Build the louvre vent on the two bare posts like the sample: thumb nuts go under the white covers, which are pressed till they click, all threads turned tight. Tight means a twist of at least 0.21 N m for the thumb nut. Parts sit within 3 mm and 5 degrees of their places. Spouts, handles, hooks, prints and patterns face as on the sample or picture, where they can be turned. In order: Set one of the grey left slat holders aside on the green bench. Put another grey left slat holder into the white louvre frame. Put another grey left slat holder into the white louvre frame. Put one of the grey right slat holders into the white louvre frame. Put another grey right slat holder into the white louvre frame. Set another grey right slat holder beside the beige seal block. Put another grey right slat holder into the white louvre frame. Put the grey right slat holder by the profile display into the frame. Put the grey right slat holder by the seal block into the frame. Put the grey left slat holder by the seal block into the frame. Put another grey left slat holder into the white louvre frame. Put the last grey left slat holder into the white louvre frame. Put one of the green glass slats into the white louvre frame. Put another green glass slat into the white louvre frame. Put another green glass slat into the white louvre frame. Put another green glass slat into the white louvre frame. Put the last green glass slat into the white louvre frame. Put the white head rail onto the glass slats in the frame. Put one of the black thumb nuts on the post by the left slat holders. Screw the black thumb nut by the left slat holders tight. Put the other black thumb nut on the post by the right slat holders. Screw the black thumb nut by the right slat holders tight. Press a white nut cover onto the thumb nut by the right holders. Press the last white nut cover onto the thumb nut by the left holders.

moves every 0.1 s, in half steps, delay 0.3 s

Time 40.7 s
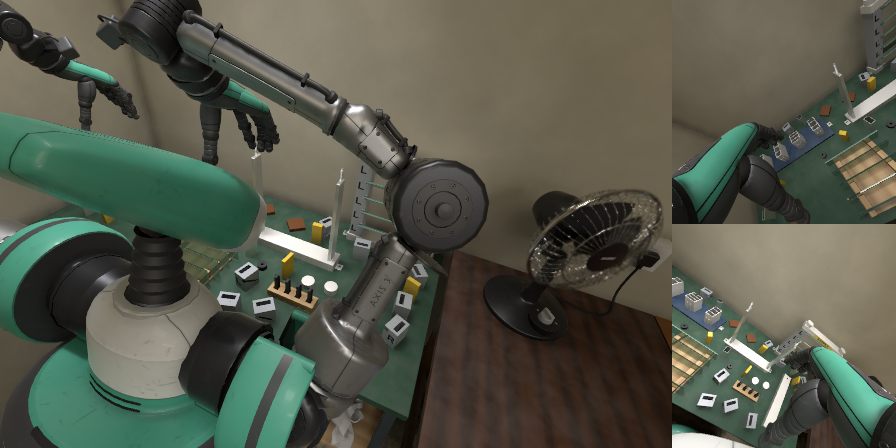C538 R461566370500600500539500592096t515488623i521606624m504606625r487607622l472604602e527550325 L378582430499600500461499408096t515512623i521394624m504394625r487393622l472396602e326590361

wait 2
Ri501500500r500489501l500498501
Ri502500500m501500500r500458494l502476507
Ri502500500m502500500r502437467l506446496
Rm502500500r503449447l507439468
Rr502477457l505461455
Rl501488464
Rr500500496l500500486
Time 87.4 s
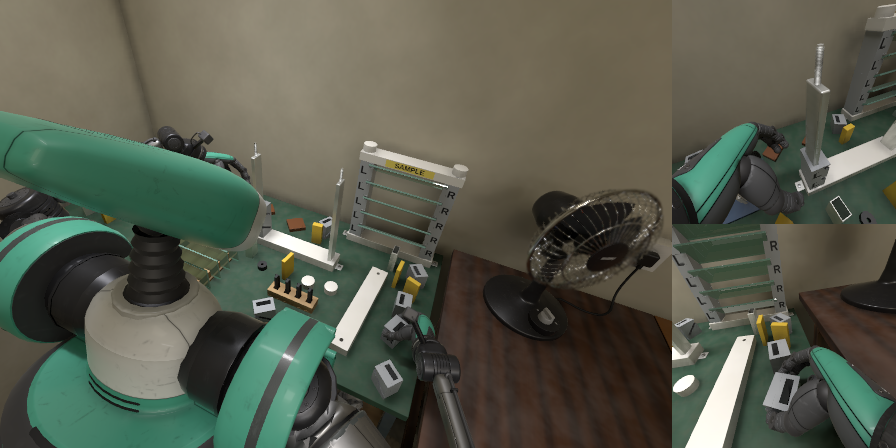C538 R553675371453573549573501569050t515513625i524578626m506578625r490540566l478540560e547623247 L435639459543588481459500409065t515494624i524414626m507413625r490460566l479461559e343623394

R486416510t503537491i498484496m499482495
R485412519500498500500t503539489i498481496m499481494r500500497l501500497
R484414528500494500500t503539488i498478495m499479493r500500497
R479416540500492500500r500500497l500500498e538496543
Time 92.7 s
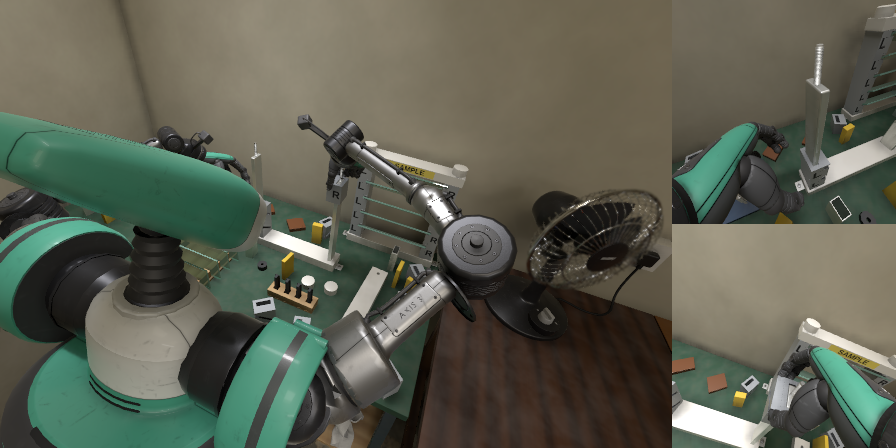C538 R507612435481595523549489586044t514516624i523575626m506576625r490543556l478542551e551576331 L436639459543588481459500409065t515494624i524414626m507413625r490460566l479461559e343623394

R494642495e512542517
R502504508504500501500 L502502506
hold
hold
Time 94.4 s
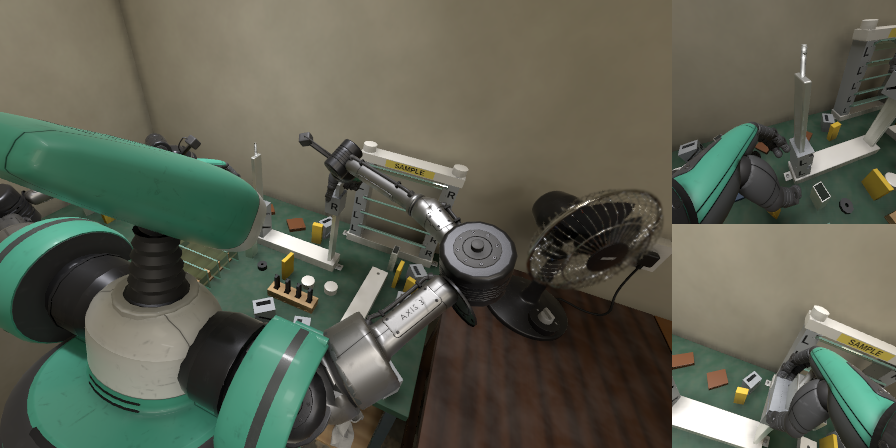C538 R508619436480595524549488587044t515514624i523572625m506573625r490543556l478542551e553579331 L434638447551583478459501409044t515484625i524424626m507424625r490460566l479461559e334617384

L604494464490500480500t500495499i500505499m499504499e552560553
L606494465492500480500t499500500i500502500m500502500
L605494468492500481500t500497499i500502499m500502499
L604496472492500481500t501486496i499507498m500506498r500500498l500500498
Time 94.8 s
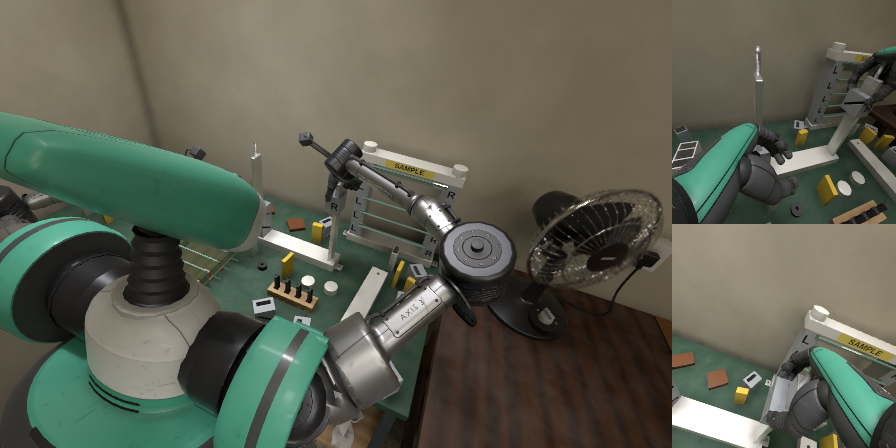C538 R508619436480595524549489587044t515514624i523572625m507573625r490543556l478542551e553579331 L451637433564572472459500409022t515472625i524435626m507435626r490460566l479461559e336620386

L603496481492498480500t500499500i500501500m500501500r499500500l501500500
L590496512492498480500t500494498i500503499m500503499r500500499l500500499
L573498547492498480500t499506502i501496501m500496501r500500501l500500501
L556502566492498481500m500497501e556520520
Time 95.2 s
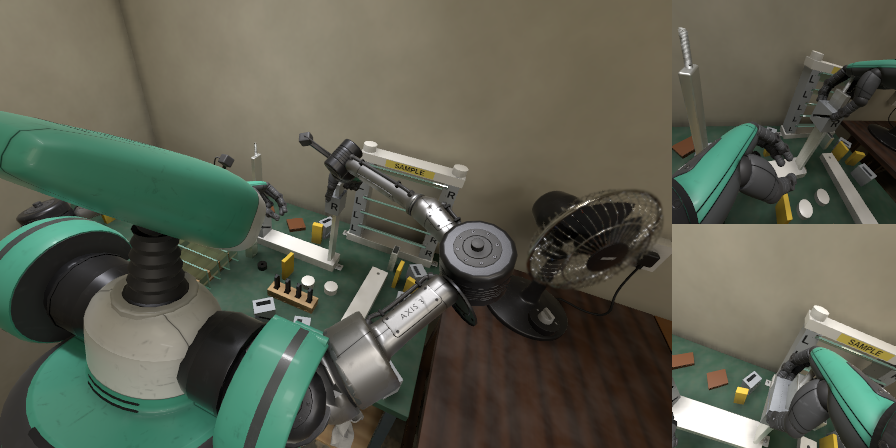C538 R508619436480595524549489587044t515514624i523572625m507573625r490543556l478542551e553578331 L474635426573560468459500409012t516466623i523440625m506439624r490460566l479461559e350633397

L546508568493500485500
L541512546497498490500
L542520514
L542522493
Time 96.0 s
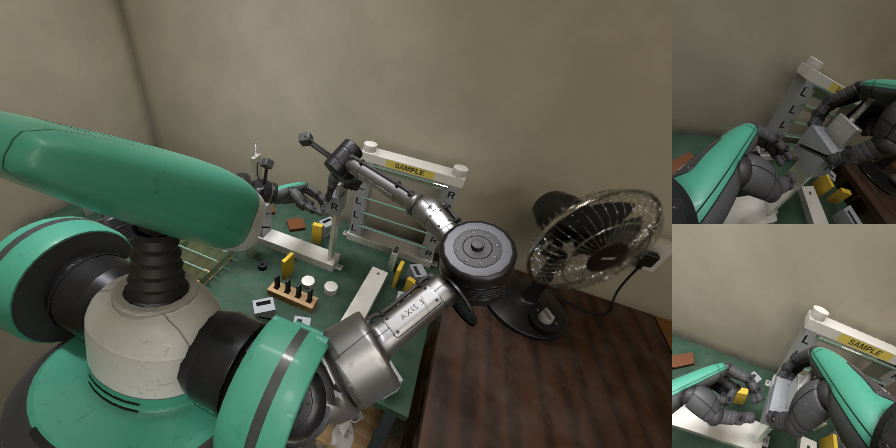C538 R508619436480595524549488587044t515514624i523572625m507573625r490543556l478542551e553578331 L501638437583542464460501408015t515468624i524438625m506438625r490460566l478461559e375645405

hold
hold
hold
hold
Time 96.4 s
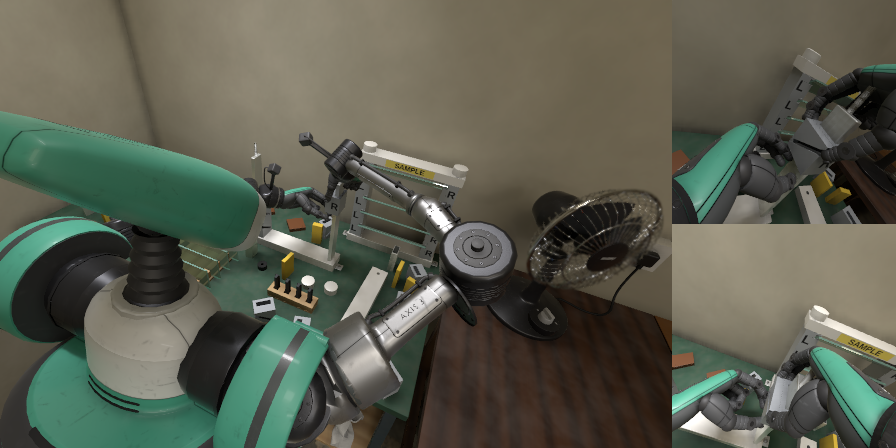C538 R508619436480595524549488587044t515514624i523572625m507573625r490543556l478542551e553578331 L504640436583542464460501408015t515468624i524438625m506438625r490460566l478461559e378646405

L499500502
hold
L499500502
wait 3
L500496500
L500492500
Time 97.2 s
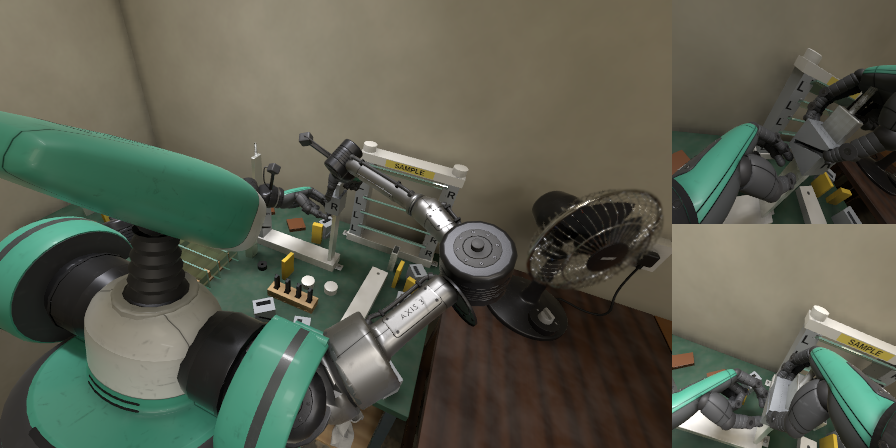C538 R508619436480595524549488587044t515514624i523572625m507573625r490543556l478542551e553578331 L504640436583542464460501408015t515468624i524438625m506438625r490460566l478461559e377646405

L500490500
L502492499
L502490499
R500500500500500500500 L500500500i500499500
hold
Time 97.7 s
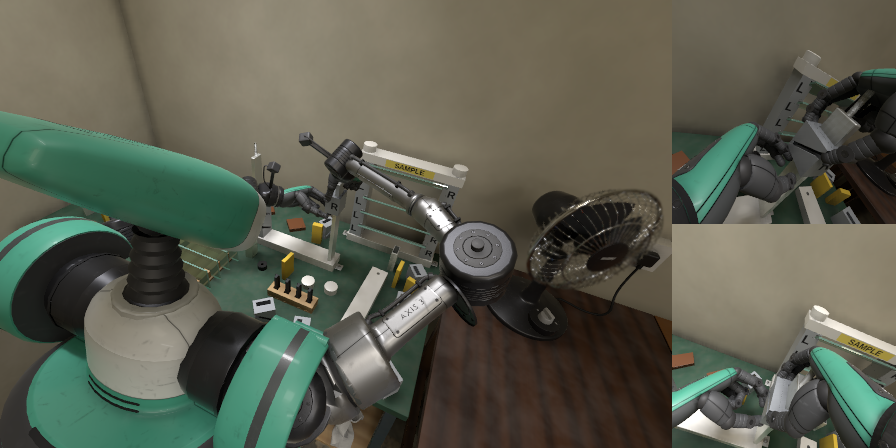C538 R508619436480595524549488587044t515514624i523572625m507573625r490543556l478542551e553578331 L504639436583543464460500408015t515468624i524438625m506438625r490460566l478461559e377646405

hold
Li500499501
L501500502
hold
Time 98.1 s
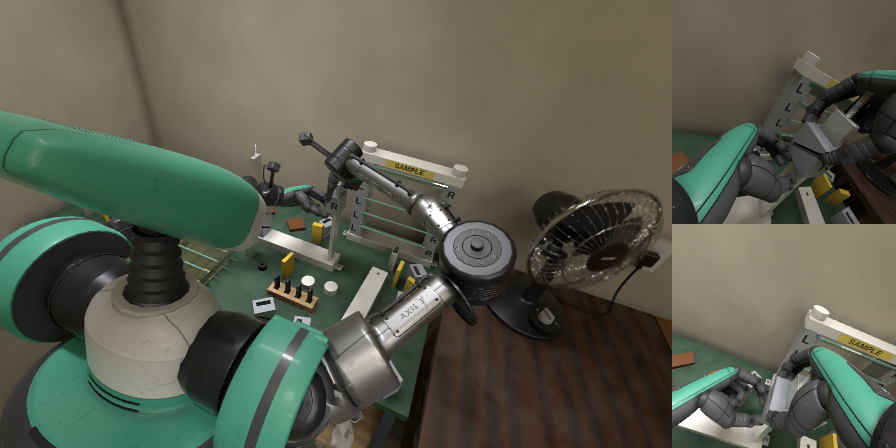C538 R508619435480595523549489587044t515514624i523573625m507574625r490543556l478542551e553578331 L504638436583542464460500408015t515468624i524438625m506438625r490460566l478461559e377646405

Rt503538490i499484496m499484495
Rt501518497i500493498m499492498 L502500499
Rt500499500i500501500m501500500
Rm500501500
Rt500499500i500502500m500502500
Rt500499500i500502500m500502500 Li500500499
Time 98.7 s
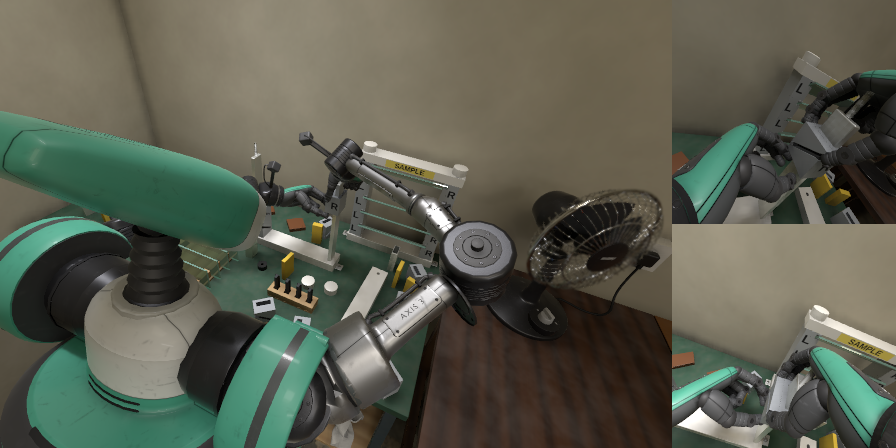C538 R508618435480595523549489587046t515513624i523573625m506574625r490543556l478542551e553578331 L504638436583542464460501408016t515468624i524438626m506438625r490460566l478461559e378646405

Rt500498500i500504500m500504500
Rt500494500i500510500m500509500r500499502l500499501
Rt500492500i500512500m500511500r500498506l501498505
Rt500496500r500499504l500499504
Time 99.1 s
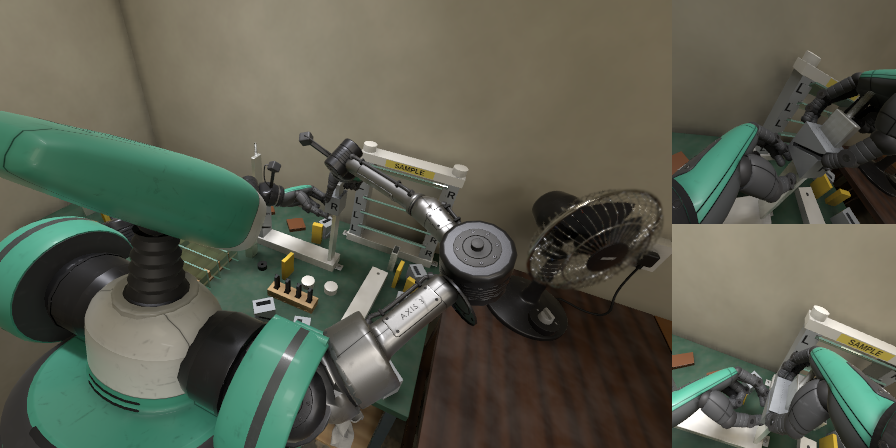C538 R508618436480595524549489587051t515510624i523575625m507576625r490543556l478542551e553578331 L504638436583542464460500408016t515468624i524438625m506438625r490460566l478461559e378646405

Rr500499503l500499503
Rt500501500r500500502l500500502 Li501499501
Rt500501500
R501500498502498506500r500500502l501500502
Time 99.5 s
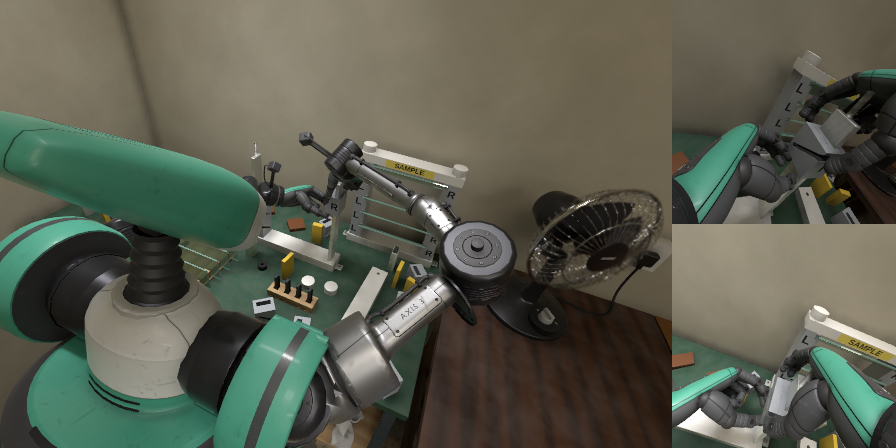C538 R508618436480595524549489587069t515504624i523588625m507588625r490541561l478540555e553578331 L504639436583542464460500408015t515468624i523438625m506438625r490460566l478461559e378646405

R505500496502496514500r500500502
R509500495505494522500r500500502l500500502
R510498493504492528500r500500502
R510498493506490532500
R510498493506488532500r500499501l501499501
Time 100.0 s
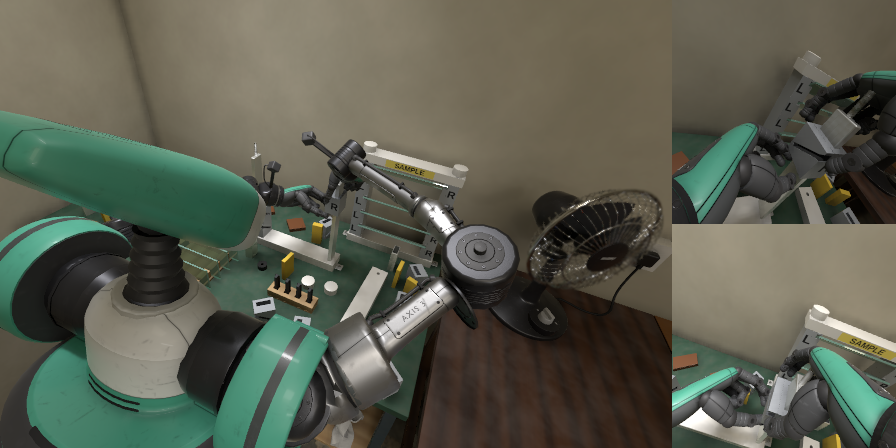C538 R508618435475594524548491587068t515505624i523588625m507588625r490541563l479540558e555580330 L504639436583542464460500408016t515468624i524437626m506438625r490460566l478461559e378646405

R510506493507490529500
R513516494509494529500 Li499500500
R511520495508498525500
R508518493506498519500
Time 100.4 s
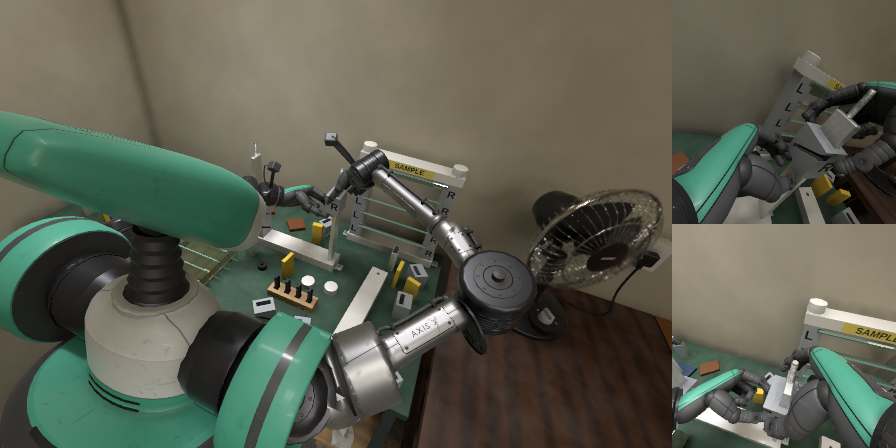C538 R509618434454585524543497590068t515505624i523588625m507588625r490541565l478539559e560587324 L504639436583542464460500408016t515468624i524437626m506438625r490460566l478461559e378646405

R505512496504500511500 Li500501499
hold
hold
Rt500502500i500498500m500499500
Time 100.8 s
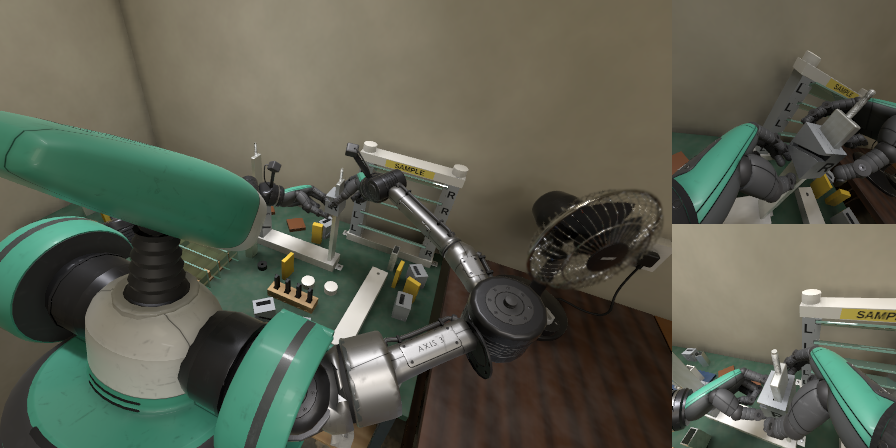C538 R511621433439574527540500592068t515505624i523588625m507588625r490540566l479539560e564594319 L504638436583542464460500408016t515468624i523437626m506438625r490460566l478461559e378646405

Rt500506500i500494500m500495500
Li501499501
Rt500505500i500495500m500495500
Rt500505500i500495500m500495500
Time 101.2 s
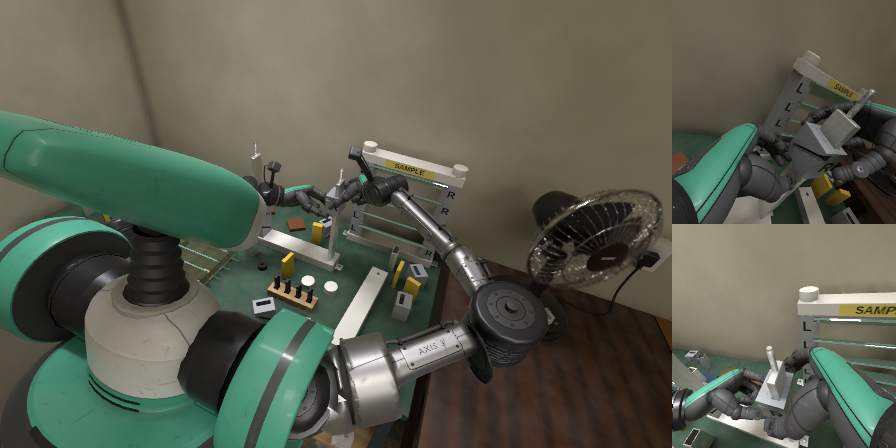C538 R511622433438573528540500591067t515506624i523587625m507587625r490540566l479539560e565595318 L504639436583542464460500408015t515468624i523438625m506438625r490460566l478461559e378646405

Ri500495500m500495500
Rt500504500i500495500m500495500
Rt500504500i500495500m500495500
Rt500502500i500499500m500499500
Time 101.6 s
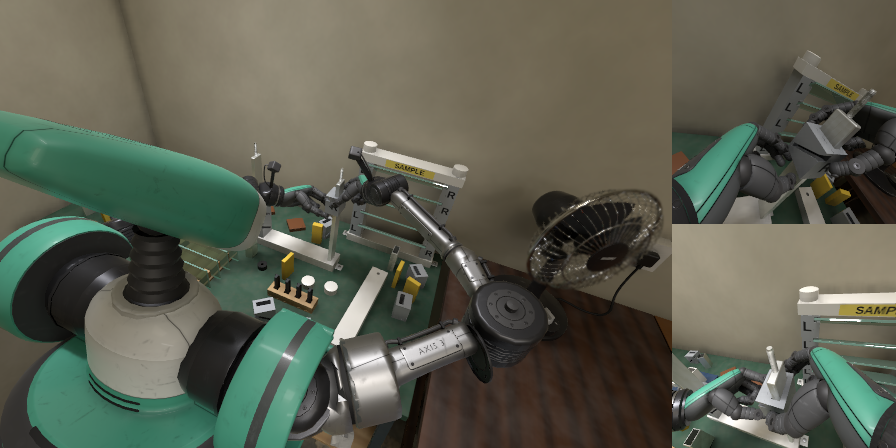C538 R511622433438573528540500591053t515513624i523580625m507581625r490540566l479539560e565595318 L504639436583542464460500408016t515468624i524438626m506438625r490460566l478461559e378646405

Rt501517498i500492499m499493498r500500498l500501498
Rt502532492i499485497m499486496r500500497l500500497
Rt503540488i498480496m499482494l501500497
Rr500500497l501500497
Rt504539488i498478495m500479494r500500497
Rl500500498
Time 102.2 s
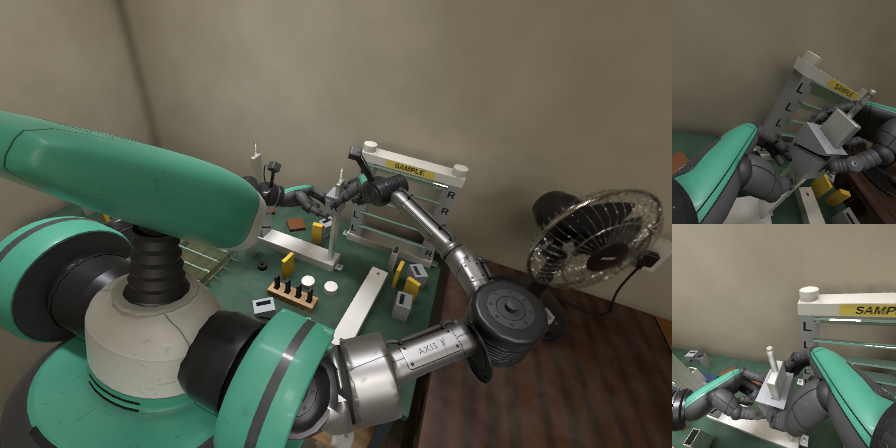C538 R511622433438573528540500591047t515516624i524577625m506577625r490540564l479539558e565595318 L504639436583542464460500408016t515468624i524438626m506438625r490460566l478461559e378646405

Rt504539487r500500497l500500498
hold
Rm499480494r500501497l500501498 Lt500501500i500499500m500499500
L481498508t500507500i500493499m500493500
L453496519t500512500i500485499m500488500
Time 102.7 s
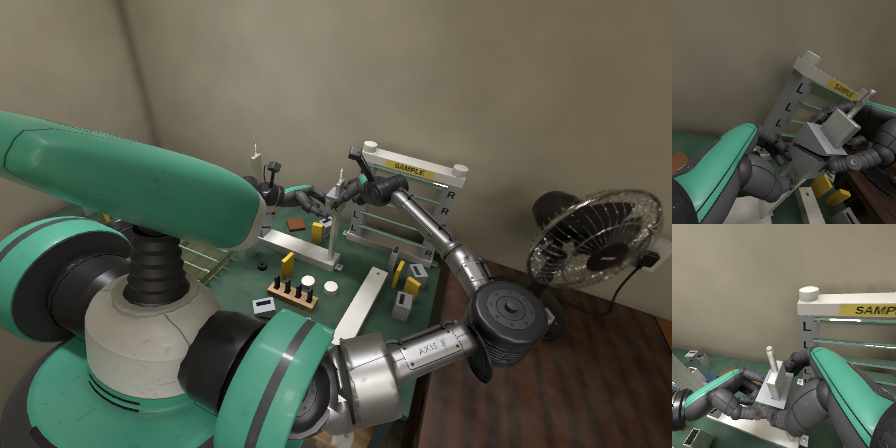C538 R511622433438573528540500591046t515516624i524576625m507577625r491540560l479539554e565595318 L504639436583542464460500408016t515468624i524438626m506438625r490460566l478461559e378646405

Rr499501499l500501499 L435486514t500516500i500482500m500484500
L431472494t500518500i500483500m500483500
R499522498e501500498 L436456467t500514500i500489500m500487500
R499554498t504540487r500501499l500501499e502508499 L446448446i500494500
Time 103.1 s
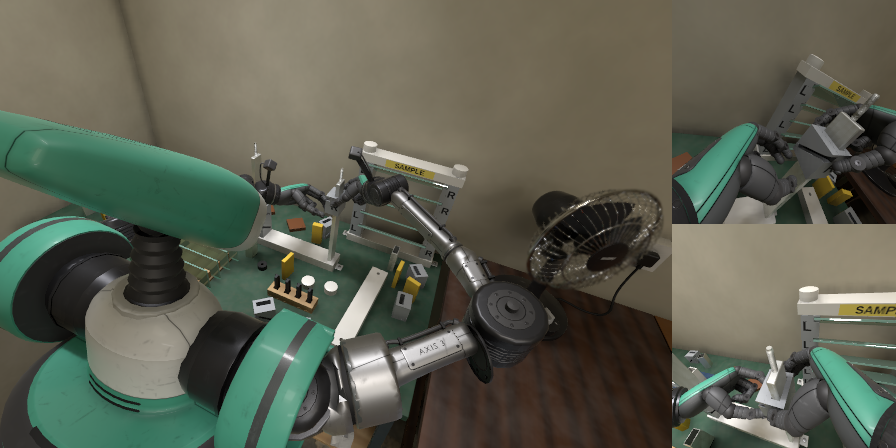C538 R511622433438573527540500591046t515516624i524577625m507577625r491541557l479540552e565595318 L500638438583542464460501408028t515474624i524431625m506431625r490460566l478461559e374645404

R499578498e504522501 L439458439
R499586498e504524501 L423476448
R498590499 L412498464
R497586497 L406518481
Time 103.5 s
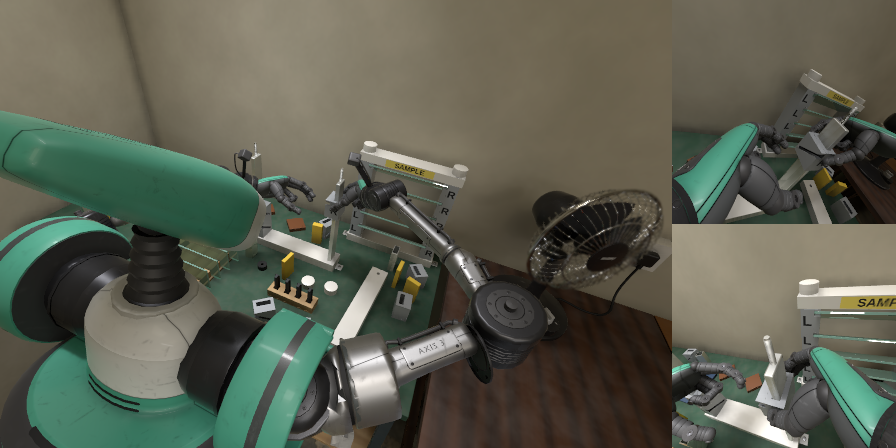C538 R511627433438573528541500591046t515516624i524577625m507577625r490541557l478541552e565596318 L486630433583542465461501408063t515492624i524414625m506414625r490460566l478461559e361640401

R499592496 L408538495
R499590498500498500500 L411542504
R499582496e499528511 L422538505
R499572496e498526513 L435532505
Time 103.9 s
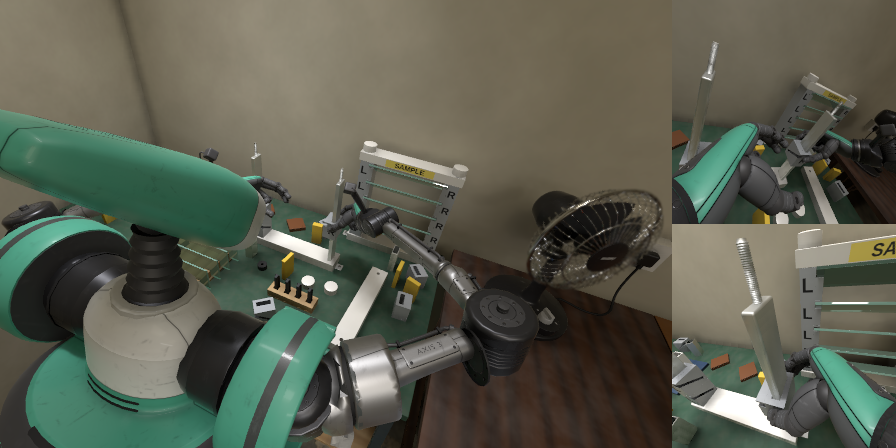C538 R511646433438573528541500591046t515517624i524577625m507577625r490542556l478542551e565602320 L468629425583543465461501408065t515493624i524413625m506413625r490460566l478461559e341629390

R497554497e499522509 L458522505
R497536497 L482508503
R497516497 L496498499499500498500
hold
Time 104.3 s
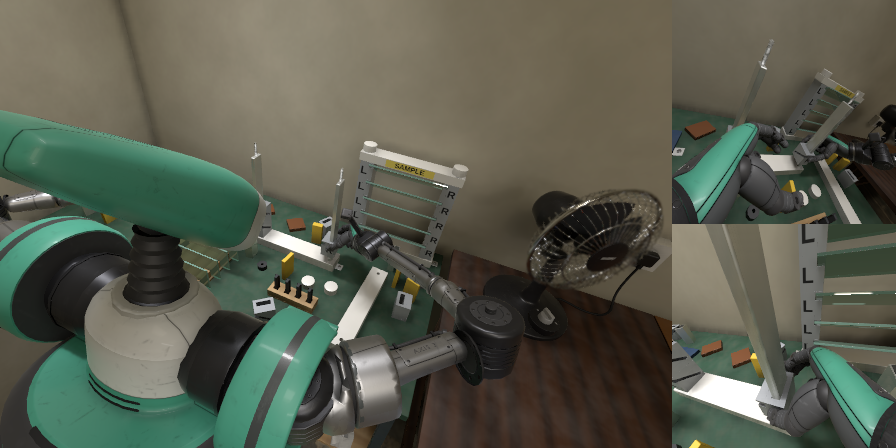C538 R512664433437573527540500592046t516517624i524577625m507577626r490542556l478542551e565608322 L452637425583543464460500408065t515493624i524413625m506413625r490460566l478461559e329610377

hold
hold
hold
hold
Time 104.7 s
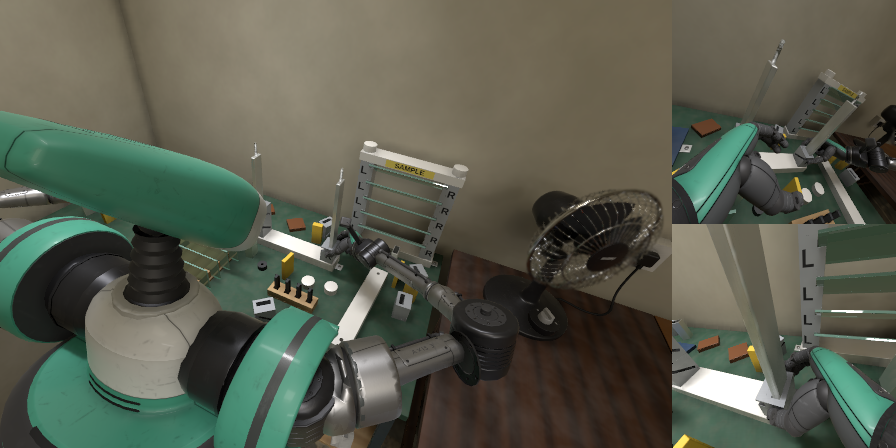C538 R511668433437573528540500592046t516517624i524577625m507578626r490542556l478542551e565610323 L449638426583542464460500408065t515493624i524413625m506413625r490460566l478461559e329607376

L499498498
hold
hold
R500500500500500500500
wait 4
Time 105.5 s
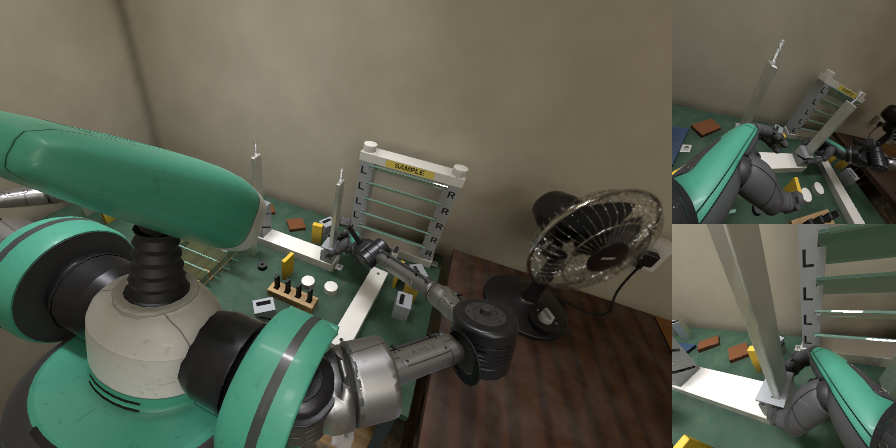C538 R511668433437573528540500592046t516517624i524577625m507577626r490542556l478542551e565610323 L449638426583542464460500408065t515493624i524413625m506413625r490460566l478461559e329607376

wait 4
Rt501526494i499485497m499486496r500501500
Rt500506499i500496499m500496499r500501500
Rt500499500i500501500m500501500r500499500
Rt500499500i500501500m500501500r500499500
Rt500499500i500502500m500502500
R500498500t500498500i500502500m500502500
Rt500493500i499506500m500506500r500499502l500499501
Rt499491500i499509500m500509500r500499506l501497503
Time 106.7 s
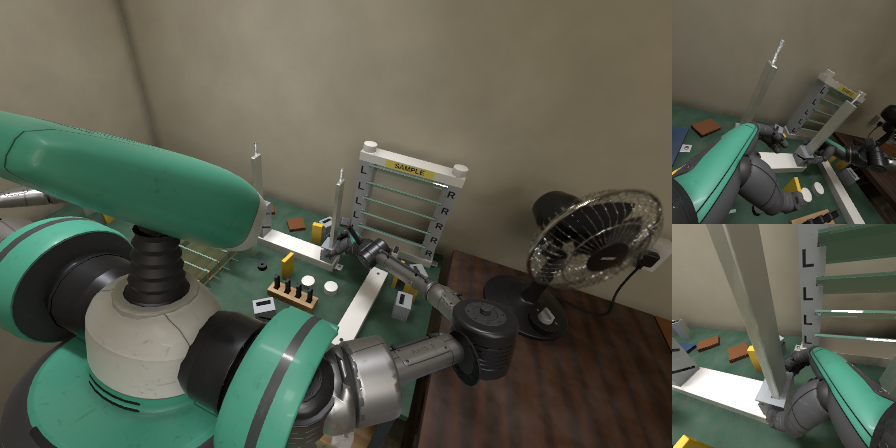C538 R511668433437573528540500592051t516514624i524579625m507579626r490542556l478542551e565610323 L449638426583542464460500408065t515493624i524413625m506413625r490460566l478461559e329607376

Rt499494500i500506500m499506500l501498505
Ri500501500m499502500l500499503
R505494496i500499500r500500502l500500502
R522476489r500500502l500500502
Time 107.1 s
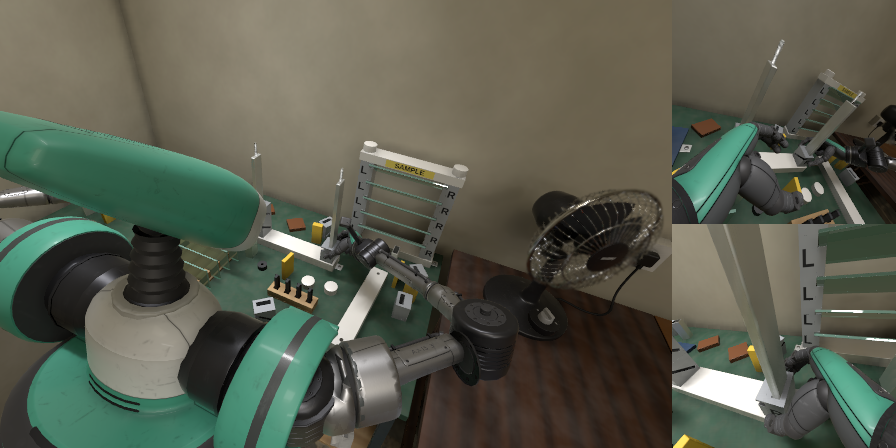C538 R511668433437573528540500592065t516507624i523587625m507587626r490540560l478540553e565610323 L449638426583542464460500408065t515493624i524413625m506413625r490460566l478461559e329607376

R540460479499502498500t500501500
R555452475498506499500r500500502
R563456472497514497500r500500502l500500502
R567472473496522493500
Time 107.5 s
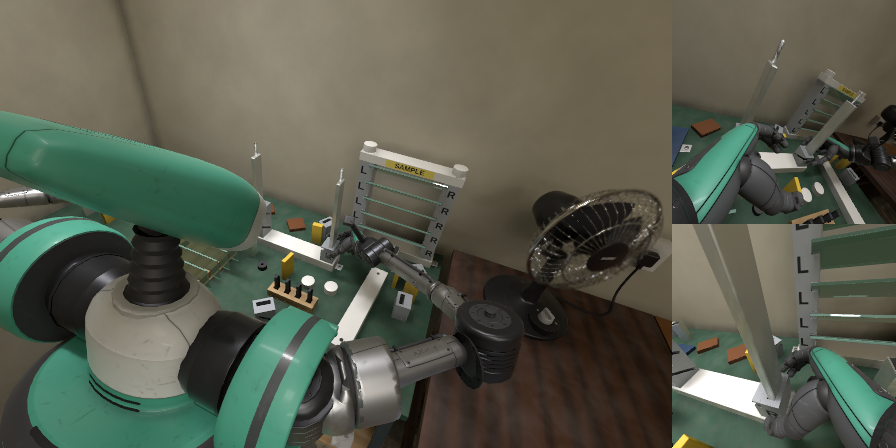C538 R515665432437573528540500592067t515506624i524587625m506587626r490540563l478539556e566609321 L449638426583542464460500408065t515493624i524413625m506413625r490460566l478461559e329607376

R567490473495530491500
R568498475495532491500r500500501l501500501e504500465
R566500478493534492500e503498470
R564498478493534492500e501498477
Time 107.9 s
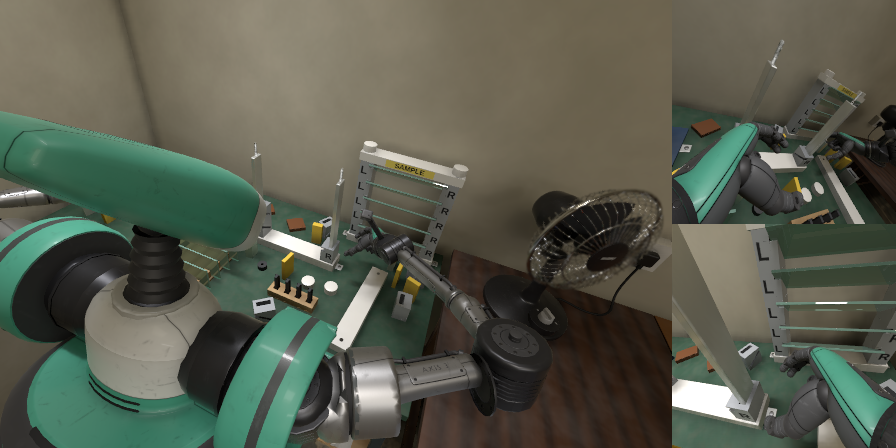C538 R529658426444576533551500586066t515507624i524587625m506587626r490541565l478539559e568606310 L449638426583542464460501408065t515493624i524413625m506413625r490460566l478461559e329607376

R564498478491532492500
R564500476491532492500 L499500498
R566502478491534492500
R564500478491534492500
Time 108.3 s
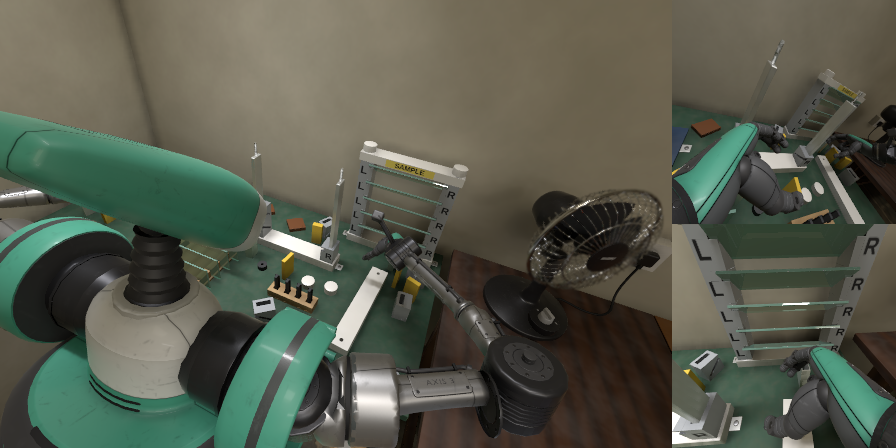C538 R543658422458581542571500570066t515507624i524587625m506587626r490541566l479539559e569606303 L449638426583542464460501408065t515493624i524413625m506413625r490460566l478461559e329607376

R564500478490534495500
R564500478490532495500
R565500480490532495500e499492504
R565500480490532495500e500492506
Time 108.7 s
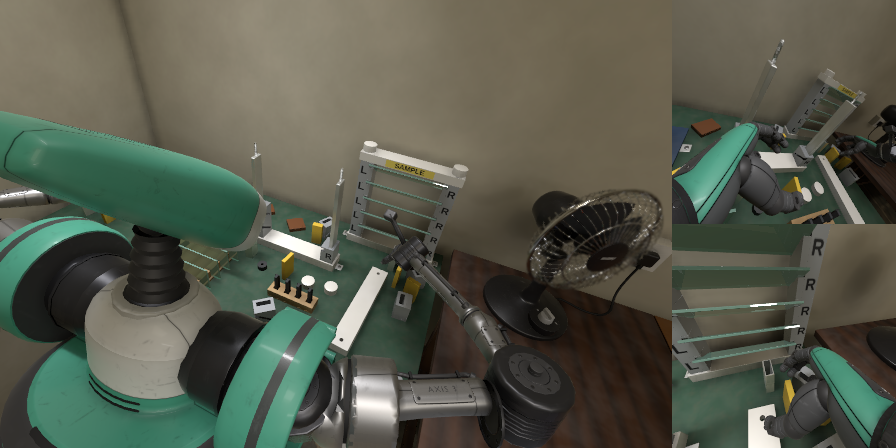C538 R558658417474585545586500550066t515507624i524587625m506587626r490541566l479539559e569606300 L449638426583542464460500408065t515493624i524413625m506413625r490460566l478461559e329606376

R561500481491532497500e499492511
R551502482491526499500
R536496489493518498500
R517500493
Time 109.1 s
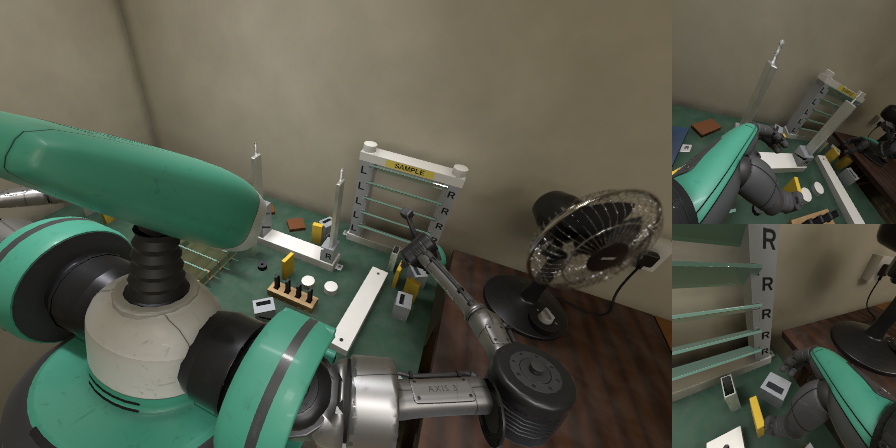C538 R573658412487589544596500528066t515507624i524587625m506587626r490541566l479539559e569605300 L449638425583542464460500408065t515493624i524413625m506413625r490460566l478461559e329606376

hold
hold
R498518513499504498500t500504500i500496500m500496500
R496536526t500505500i500495500m500495500
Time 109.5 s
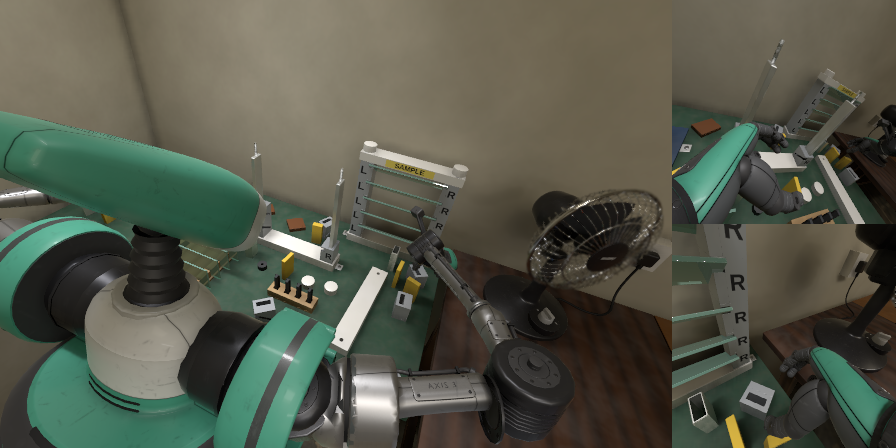C538 R579658410492591541598500518066t515507624i524587625m506587626r490541566l479539559e569605301 L449638425583542464460500408065t515493624i524413625m506413625r490460566l478461559e329606376

R494548529t500505500i500495500m500495500
R495548525500502500500t500505500i500498500m500498499
R496544520t501516498i500493499m500493498r500500498l500500498
R496540516t500503500i500498500m500498500r499500500l500500501
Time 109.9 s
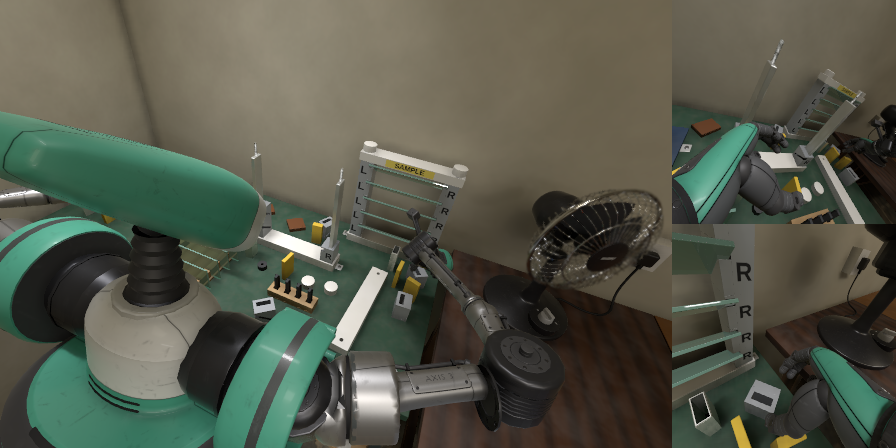C538 R579663414494591541599500516058t515510624i524583625m506584626r490541566l479539559e568605305 L449638425583542464460500408065t515493624i524413625m506413625r490460566l478461559e329606376

R498530513t499497500i500501500l500500501
R499520509t499492501m500502501r500500501e497502518
R499510504i500501500e499496509
Rm500501500
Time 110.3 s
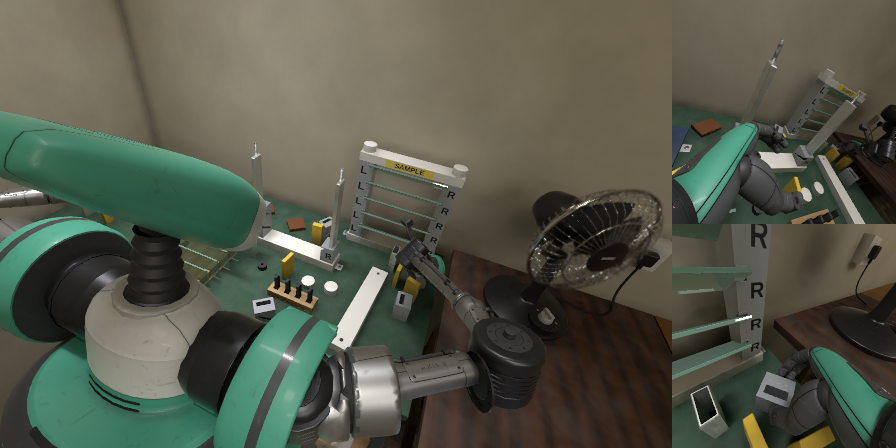C538 R578673418494591541599500515045t516519624i524579625m506579625r490540566l479539559e568608312 L449638426583542464460500408065t515493624i524413625m506413625r490460566l478461559e329606376

hold
hold
hold
hold
Rt500505500i500495500m500495500
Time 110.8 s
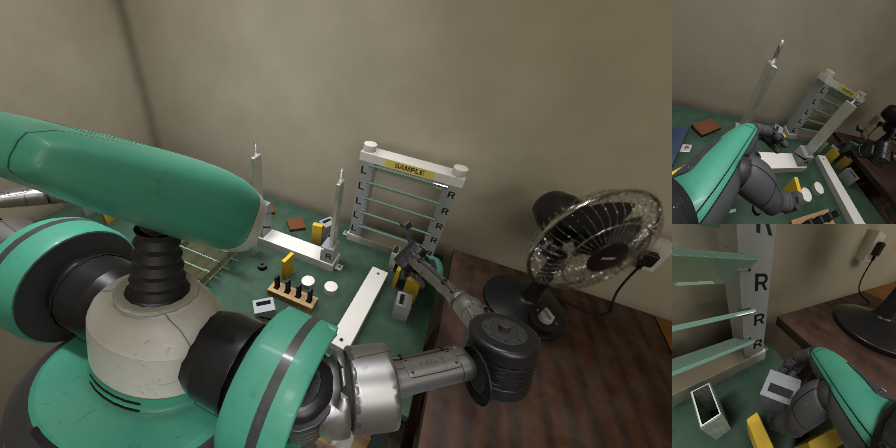C538 R578675419494591541599500515053t515513625i524581625m506581625r490541566l479539560e567608314 L449638426583542464460501408065t515493624i524413625m506413625r490460566l478461559e329606376

hold
Rt500505500i500495500m500495500
Rt500504500i500495500m500495500
Rt500504500i500495500m500495500
Rt500504500i500495500m500495500
Rt500500499i501500500m500499500
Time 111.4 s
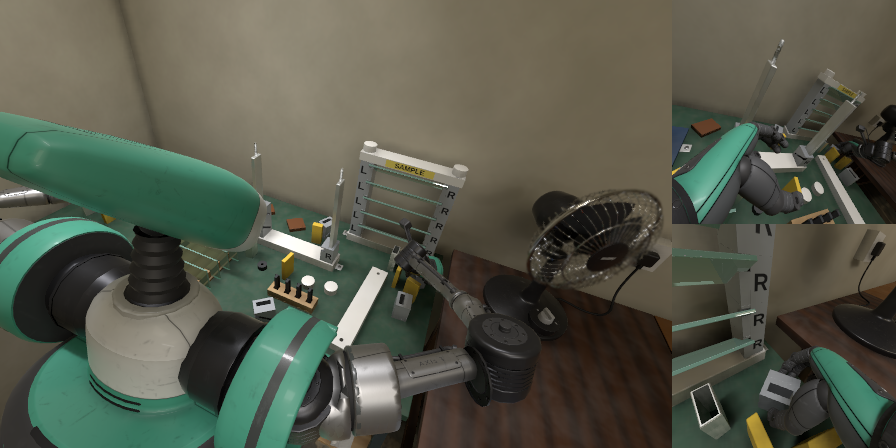C538 R578675419494591541599500515044t515517625i524576625m506576625r490541566l479539560e567608314 L449638426583542464460500408065t515493624i524413625m506413625r490460566l478461559e329606376

Rt501515497i499494499m500494498r500500499l500500499
Rt503530492i498487497m500487495r500500497l500500497
Rt504539486i498481495m499481493l501500497
R500482500i498481494r500500497
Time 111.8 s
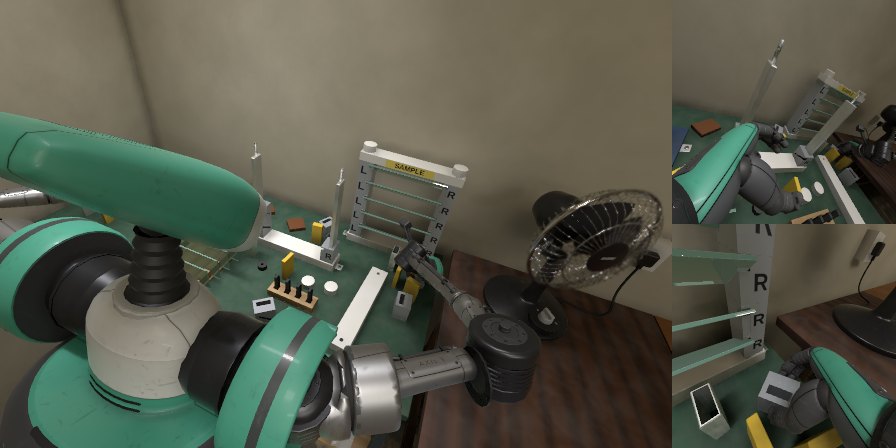C538 R578675419494591541599500515039t515518625i524572626m506572626r490541566l479539560e567608314 L449638426583542464460500408065t515493624i524413625m506413625r490460566l478461559e329606376

R500452500t504538486i498479494m499480492r500500497l501501498
R498426501500498500500l501500498
R494414500500496500500r500500497l500500498
R486418502500488500500r500500497l500500498e500474481
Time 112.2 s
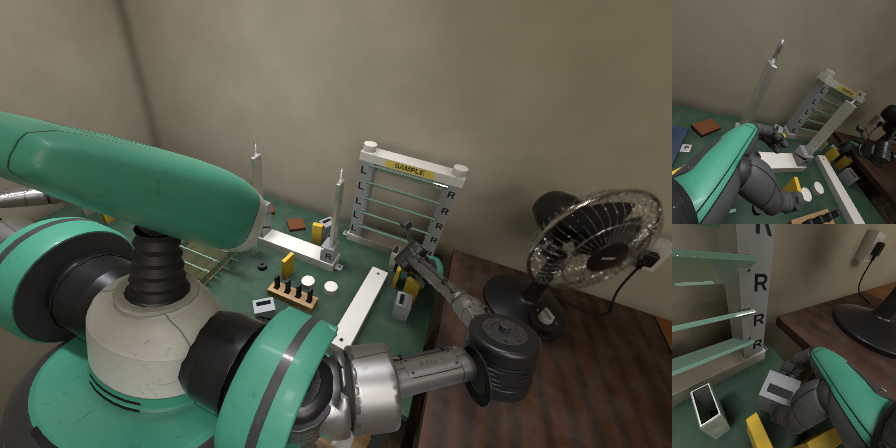C538 R578674419494591541599500515035t515522624i524572625m505572625r490540563l479539557e567607314 L449638426583542464460500408065t515493624i524413625m506413625r490460566l478461559e329606376

R474430504500476500500
R464448505500468500500t503539485r500501497l500501498
R458470507500466500500
R458486507500464500500
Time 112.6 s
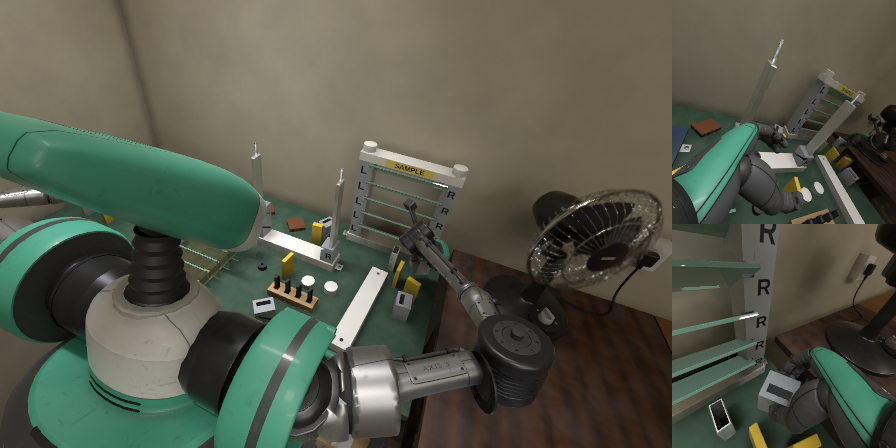C538 R576657419492591541598500519035t515522624i523571625m505571625r490540560l479540554e568603310 L449638426583542464460501408065t515493624i524413625m506413625r490460566l478461559e329606376

R460496506500464500500r499501499l500501499 L500498500
R460500506501464502500
R460502506501464502500
R460506506501464502500r500501499l500501499
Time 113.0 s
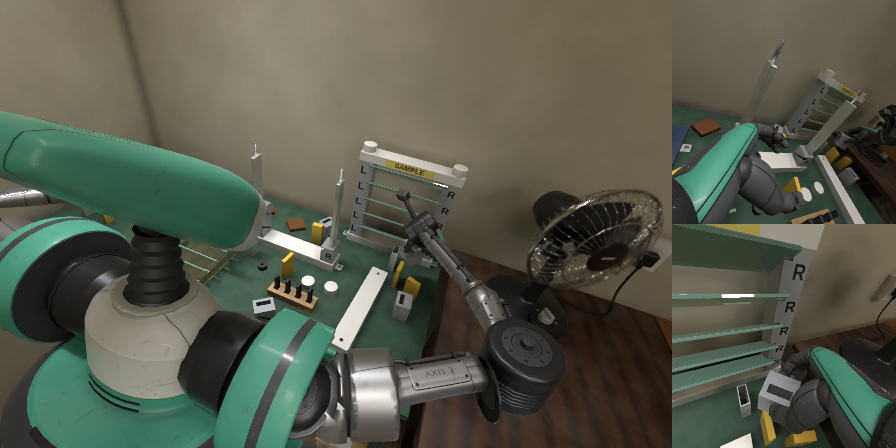C538 R568650420483591538590499543035t515522624i523571625m505571625r490541557l479540552e568602307 L449638426583542464460500408065t515493624i524413625m506413625r490460566l478461559e329606376

R460508506500464500500e500498500
R460508506502464499500e500498500
R460508506502464499500e499498504
R462512505501464502500e500504506
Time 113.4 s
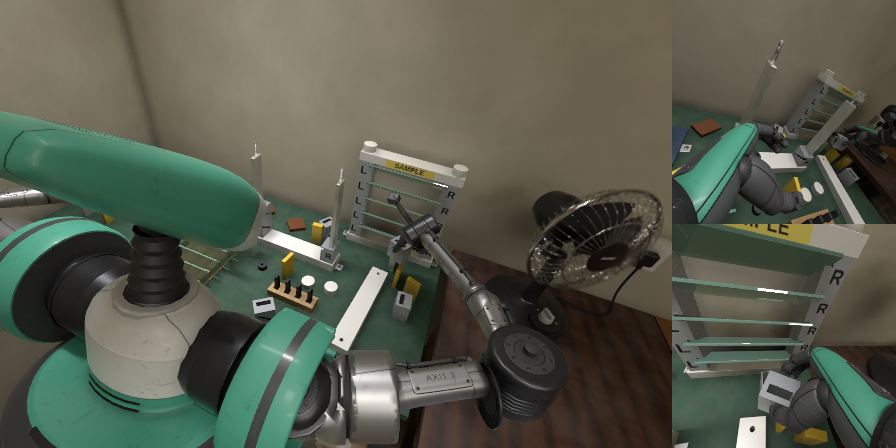C538 R559651421473591532576500565035t515522624i523571625m505571625r490542557l478542551e568603305 L449638426583542464460500408065t515493624i524413625m506413625r490460566l478461559e329606376

R464512505501464502500
R464516505500464500500
R463516507500464500500
R463518507500464500500
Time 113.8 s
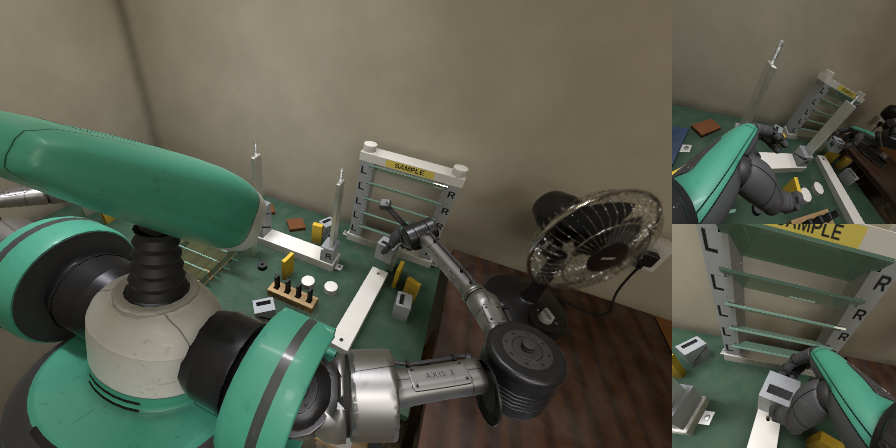C538 R550653423466591524555499583035t515522624i523571625m505571625r490543556l478542551e568603306 L449638426583542464460501408065t515493624i524413625m506413625r490460566l478461559e329606376

R464520505500462500500
R464522505500462500500
R464522507500464500500
R464522507500464500500
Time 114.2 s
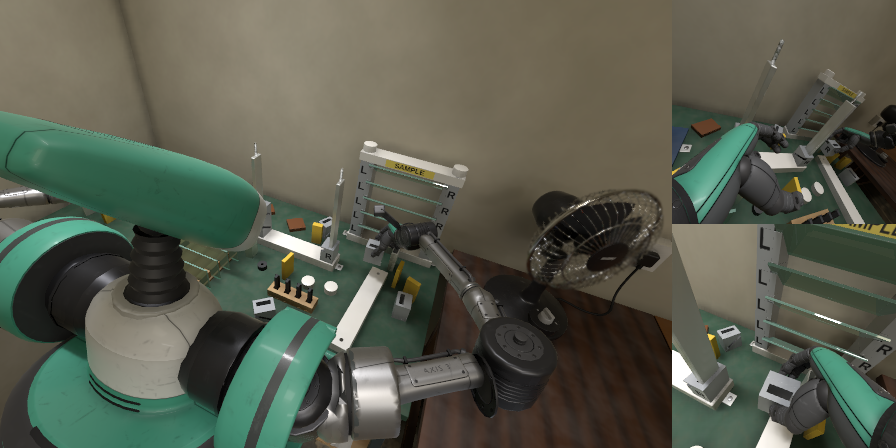C538 R541657424460591514531499595035t515522624i523571625m505571625r490543556l478542551e568605310 L449638426583542464460500408065t515493624i524413625m506413625r490460566l478461559e329606376

R464520505500464500500
R466518504500470500500e492510530
R474514504500476500500e493506525
R484508503500484500500
